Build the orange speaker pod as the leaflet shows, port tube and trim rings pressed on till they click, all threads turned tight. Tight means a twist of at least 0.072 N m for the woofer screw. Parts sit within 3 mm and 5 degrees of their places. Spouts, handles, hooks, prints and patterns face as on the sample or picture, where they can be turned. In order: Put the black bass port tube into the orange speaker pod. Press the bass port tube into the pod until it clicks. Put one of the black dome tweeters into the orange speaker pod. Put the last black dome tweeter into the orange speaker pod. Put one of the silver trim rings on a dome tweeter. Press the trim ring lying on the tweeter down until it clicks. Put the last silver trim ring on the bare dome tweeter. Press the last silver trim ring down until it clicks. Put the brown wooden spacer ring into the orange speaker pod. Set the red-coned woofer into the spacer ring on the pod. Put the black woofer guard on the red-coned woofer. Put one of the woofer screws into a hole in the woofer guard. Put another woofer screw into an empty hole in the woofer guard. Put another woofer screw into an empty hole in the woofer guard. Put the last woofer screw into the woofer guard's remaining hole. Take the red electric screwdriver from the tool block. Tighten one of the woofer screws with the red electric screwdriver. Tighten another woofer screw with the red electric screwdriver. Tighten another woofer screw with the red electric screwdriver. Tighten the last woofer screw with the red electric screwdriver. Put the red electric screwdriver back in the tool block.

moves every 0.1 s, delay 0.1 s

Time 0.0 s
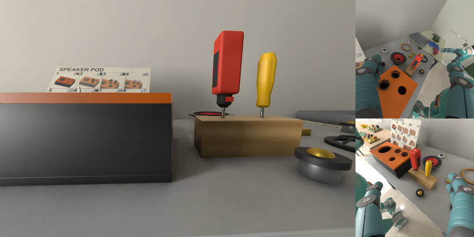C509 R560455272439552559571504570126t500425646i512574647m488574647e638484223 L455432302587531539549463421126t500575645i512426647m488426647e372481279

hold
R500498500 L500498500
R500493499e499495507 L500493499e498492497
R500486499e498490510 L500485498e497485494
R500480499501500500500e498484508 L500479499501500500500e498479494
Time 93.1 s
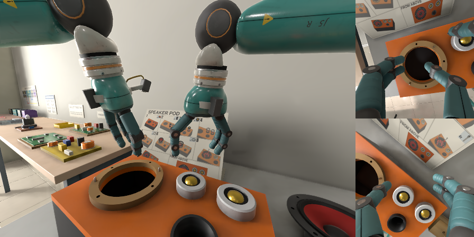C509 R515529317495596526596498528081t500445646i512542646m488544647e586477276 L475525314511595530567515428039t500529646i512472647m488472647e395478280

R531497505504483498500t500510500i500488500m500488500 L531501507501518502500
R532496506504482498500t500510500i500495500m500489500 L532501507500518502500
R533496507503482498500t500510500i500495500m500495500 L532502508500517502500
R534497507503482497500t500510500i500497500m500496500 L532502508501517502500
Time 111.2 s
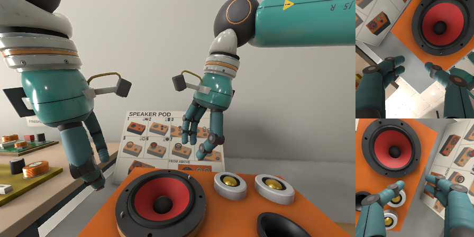C509 R510522312475596511473483595043t500469645i512530646m488529646e592474275 L465525294508597524558516420040t500529646i512472647m488472647e387474275

R522488502500518501500 L475498506500483498500
R525494504500518501500 L475498506500483498500
R528500504500518502500 L474498506501483497500
R530503504500518502500i500501500 L474498506501482497500
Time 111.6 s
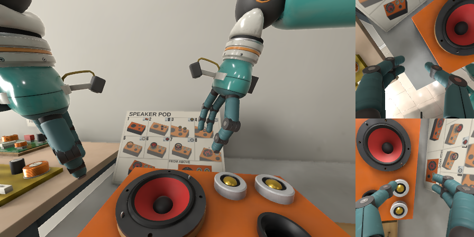C509 R520517313477596518501482598071t500455645i512544646m488543646e599471271 L454524297505596526577513438040t500529646i512472647m488472647e379471267

R531505504500519502500 L475498506500483498500
R532506504500519501500 L475498506500483498500
R532505504500518501500 L475498506501483498500
R531505504500518502500 L474498506501482497500
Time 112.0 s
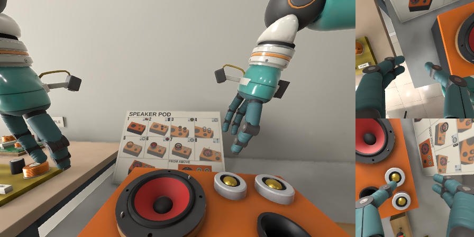C509 R534519315480595524528482594072t500455645i512544646m488544646e609471264 L443523299502596528591510460040t500529646i512472647m488472647e372468258

R531506504500519502500 L474498506501482497500
R531506504500518501500 L475498506501483498500
R531505504500518501500 L477499506501484498500
R531505504500519502500 L479499506501486498500
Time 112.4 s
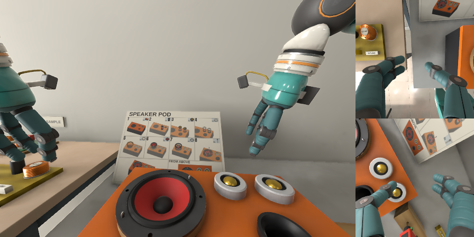C509 R548522317485595529553483583072t500455645i512544646m488544646e616472257 L431522302498596529599507485040t500529646i512472647m488472647e368464250

R531505504500518502500 L483499504501489498500
R531505503500518501500 L489499502501493499500
R530505502501518501500 L495500501500497500500
R530506501501518502500
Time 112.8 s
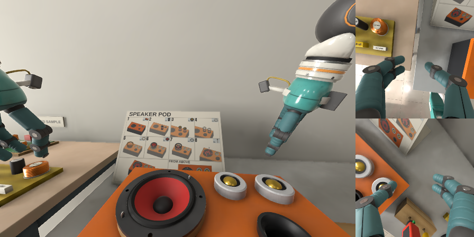C509 R561524318492594533575484565072t500455645i512544646m488544646e622472250 L425522303496595530600504499040t500529646i512472647m488472647e366462244

R530506500500518502500
R529506499500519502500
R529505499501519502500
R529505498501518503500
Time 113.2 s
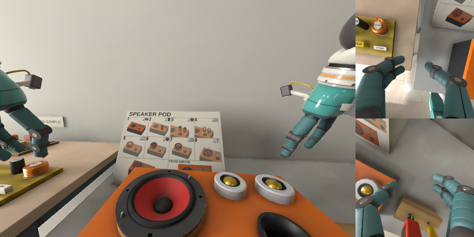C509 R574527318498594535590486541072t500455645i512544646m488544646e626472244 L425522304496595530600505499040t500529646i512472647m488472647e366462244

R528505497501518503500
R527505496501518503500e507494486
R527505496501518503500 Le501496500
R527505495500518503500
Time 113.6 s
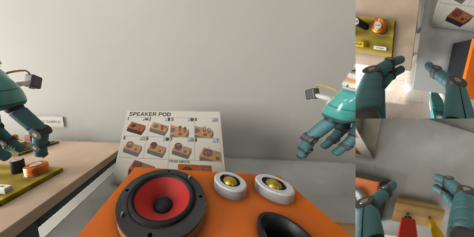C509 R587529317504593536598490515072t500455645i512544646m488544646e630470237 L425522304496595530600505499040t500529646i512472647m488472647e366462244

R527505494501518503500 L500499500
R526506493501518503500
R526505492501519503500
R526505492501518503500
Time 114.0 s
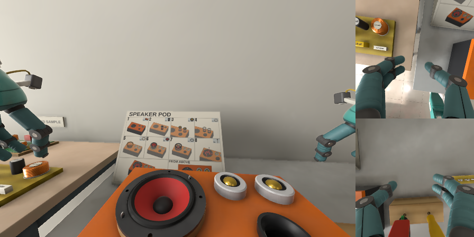C509 R598531314510593536599495487072t500455645i512544646m488544646e633469231 L425522304496595530600505499040t500529646i512472647m488472647e366461244

R526505491501518503500
R525505490501518503500
R525505489502518504500
R525505489502518504500
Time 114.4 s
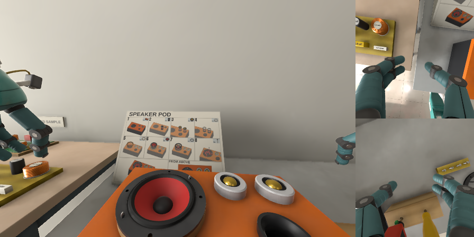C509 R610534310515593534592500461072t500455645i512544646m488544646e635467225 L425522304496595530600505499040t500529646i512472647m488472647e366461244

R524505488502518503500
R524505487502518503500
R524505487502518504500
R524505486502518504500
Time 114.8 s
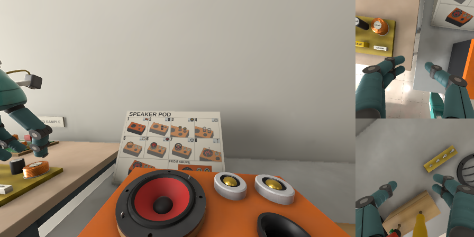C509 R621536304519593533578506437072t500455645i512544646m488544646e636465218 L425522304496595530600505499040t500529646i512472647m488472647e366461244

R523505485502518504500
R523505485502518504500
R523505484502518504500
R522505484502518504500
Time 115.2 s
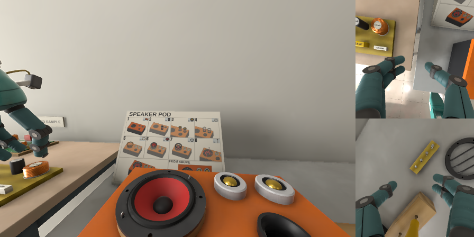C509 R631538298522593530557513419072t500455645i512544646m488544646e637462212 L425522304496595530600505499040t500529646i512472647m488472647e366461244

R523505484502518504500
R523505484502517504500
R522505484502517504500
R522505484502518504500
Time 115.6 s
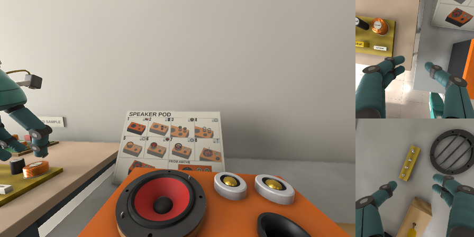C509 R641540290524593527533518407072t500455645i512544646m488544646e637458206 L425522304496595530600505499040t500529646i512472647m488472647e366461244

R523504485503518504500
R523505484503518504500
R523505484502518504500
R523505484502518504500
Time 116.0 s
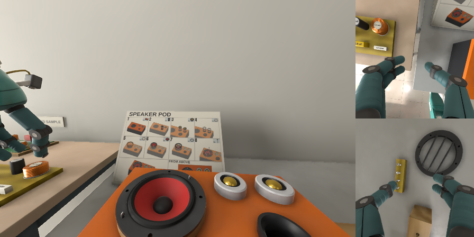C509 R651542283526594524505524403072t500455645i512544646m488544646e636455202 L425522304496595530600505499040t500529646i512472647m488472647e366461244

R523504484502518504500
R523505484502517504500
R521505485502517503500
R520504486502516503500
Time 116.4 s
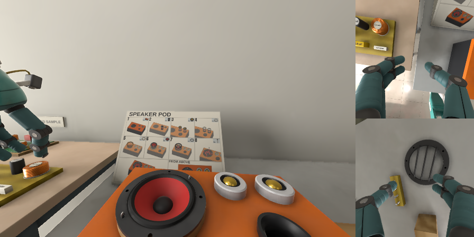C509 R661545276526594520478526406072t500455645i512544646m488544646e636453200 L425522304496595530600505499040t500529646i512472647m488472647e366461244

R515503490502512502500
R510502493501507502500
R504501496500503501500
R501500499
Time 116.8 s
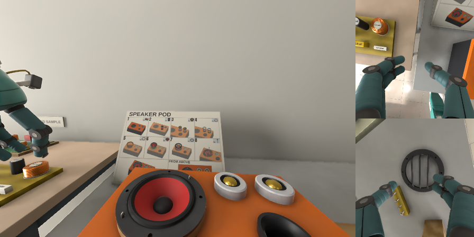C509 R666546272526595518463527411072t500455645i512544646m488544646e635452199 L425522304496595530600505499040t500529646i512472647m488472647e366461244

hold
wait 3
R500501501
hold
R500501500
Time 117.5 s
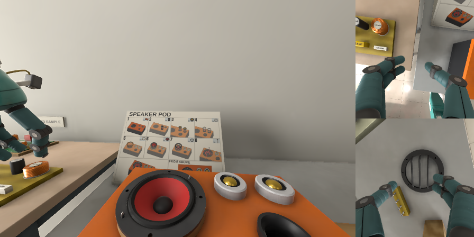C509 R666546272526595518463527411072t500455645i512544646m488544646e635452199 L425522304496595530600505499040t500529646i512472647m488472647e366461244

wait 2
R502504500498500503500
R503509501496500506500
R504514503494500509500
R506518504492500511500
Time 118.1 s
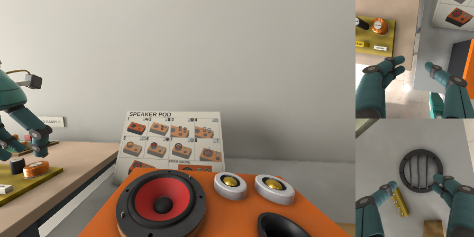C509 R667548272522596515462523410072t500455645i512544646m488544646e636455201 L425522304496595530600505499040t500529646i512472647m488472647e366461244

R506520503491500512500
R505521503492500512500
R503523502495500509500e501523521
R502524501497500504500
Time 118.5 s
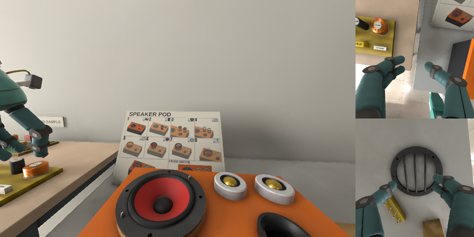C509 R669556273504600503459505409072t500455645i512544646m488544646e638467209 L425522304496595530600505499040t500529646i512472647m488472647e366461244

R501518501499500501500
R501512500
R501507499
R500503499
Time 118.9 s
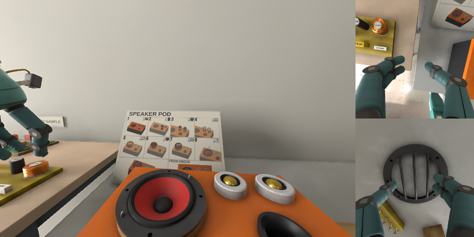C509 R669564274500600501459500409072t500455645i512544646m488544646e638472214 L425522304496595530600505499040t500529646i512472647m488472647e366461244

hold
hold
R500500501
R499500501t500505500i500496500m500496500
R499500501t500512500i500488500m500488500
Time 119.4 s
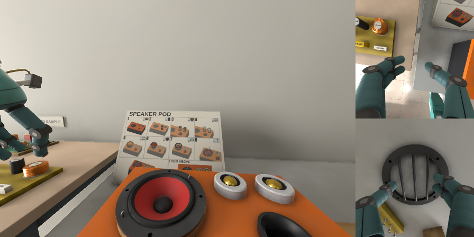C509 R669565274500600500459501409072t500455645i512544646m488544646e638472214 L425522304496595530600505499040t500529646i512472647m488472647e366461244

Rt500512500i500488500m500488500
Rt500511500i500488500m500489500
Rt500502500i500499500m500499500
Rt500505499i500498499m500497499
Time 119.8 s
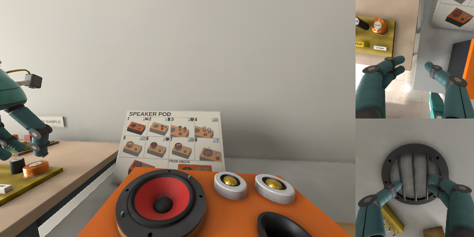C509 R669565274500600501459501409052t500465646i512534647m488534647e638472214 L425522304496595530600505499040t500529646i512472647m488472647e366461244

Rt500508498i500496499m500495499
Ri500495499
R500500500t500510498i500492499m500492499
Rt500509499
hold
Rt500507499i500494499m500494499
Rt500502500i500498500m500498500
Rt500499500i500501500m500501500
Rt500498500i500503500m500503500
Rt500497500i500504500m500504500
Rt500496500i500505500m500505500
Rt500490500i500507500m500507500
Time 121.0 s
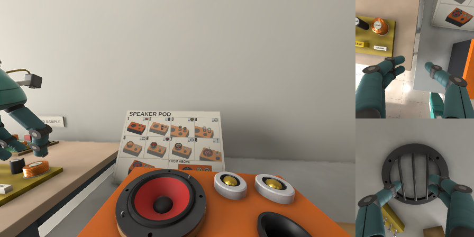C509 R669565274500600501459501409055t500464645i512536646m488536647e638472214 L425522304496595530600505499040t500529646i512472647m488472647e366461244

Rt500492500i500506500m500506500
hold
hold
hold
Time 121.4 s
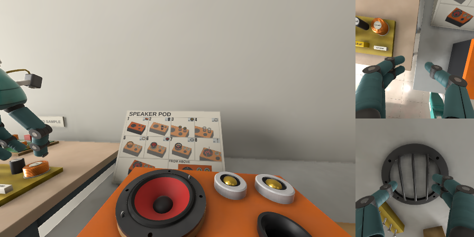C509 R669565274500600501459501409071t500455645i512543646m488543647e638472214 L425522304496595530600505499040t500529646i512472647m488472647e366461244

hold
R500501500
R500502500t500504500i500496500m500496500
R500502500t500512500i500488500m500488500
Rt500512500i500488500m500488500
Rt500511500i500489500m500489500
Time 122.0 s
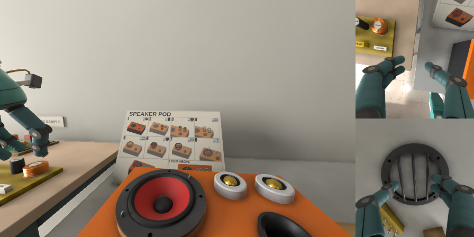C509 R669565274500600501459501409059t500461645i512537647m488537647e638473214 L425522304496595530600505499040t500529646i512472647m488472647e366461244

Rt500503500i500498500m500498500
Rt500506499i500497499m500496499
Rt500509498i500494499m500494499
hold
Rt500510498i500492499m500492499
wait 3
R500499500
R500490500500497499500
R499480500501493498500
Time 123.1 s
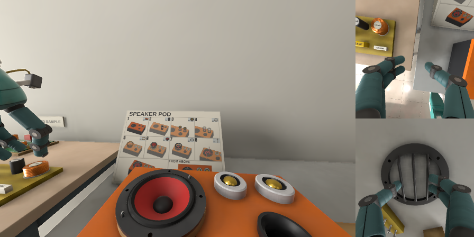C509 R669565274500600501459501409052t500465645i512534647m488534647e638473214 L425522304496595530600505499040t500529646i512472647m488472647e366461244

R499470500502490498500
R498464501502487497500
R493463505503486497500
R487466510503485497500
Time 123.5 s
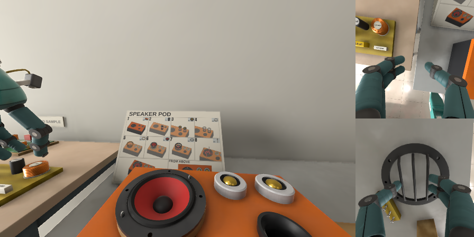C509 R668554274503600503473504404052t500465645i512534647m488534647e638465210 L425522304496595530600505499040t500529646i512472647m488472647e366461244

R477472518503484496500
R469477525503483496500
R463484530503483496500
R460489533503484496500
